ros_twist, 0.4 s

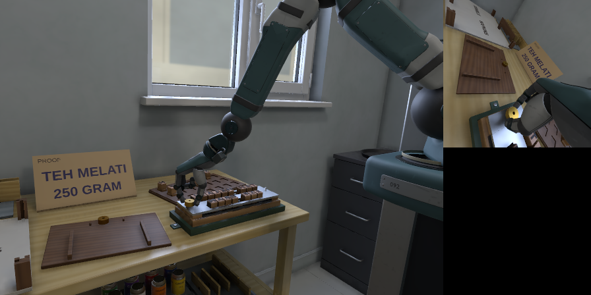R 369 -430 70, 0 0 -100, 56 -83 0, 14, tips 15 26 124, 15 66 125, 6 45 64. Base. Camera 724 212 365, -56 -80 -20, -82 56 5

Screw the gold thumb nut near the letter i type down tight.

twist: {linear: {x: 0.000, y: 0.000, z: 0.000}, angular: {x: 0.00, y: 0.00, z: 0.00}}
gripper: {position: 0.007}
thumb: {thumb_x: -0.040, thumb_y: 0.021, thumb_z: 0.000}
index: {index_x: 0.040, index_y: -0.020, index_z: 0.000}
middle: {middle_x: 0.000, middle_y: 0.000, middle_z: 0.006}
cmd_vel: {linear: {x: 0.000, y: 0.000}, angular: {z: 0.000}}
